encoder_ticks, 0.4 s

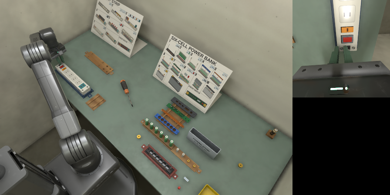R joints -72 66 43 0 70 160, 339 643 879, 0 0 -100, -100 -4 0, 13. Torso joints 471. Base. Camera 31 -435 1944, 39 38 -84, 70 -72 1
1231,2800,2542,2048,2849,3866,13,471,0,0,2048

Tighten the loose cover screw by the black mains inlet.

1230,2800,2542,2047,2849,3286,13,471,0,0,2048
